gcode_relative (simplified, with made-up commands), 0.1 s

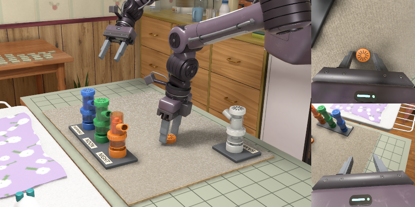R 649 -230 1024, 45 55 -71, 78 -63 0, 58. L 498 155 888, 13 -11 -99, -63 -78 0, 58. Base. Camera 689 1191 1371, -14 -93 -35, -99 14 1

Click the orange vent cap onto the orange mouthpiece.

T2 G91 G1 X-0.3 Y-0.1 Z-1.4 A0.0 B0.0 C0.0 S58.2
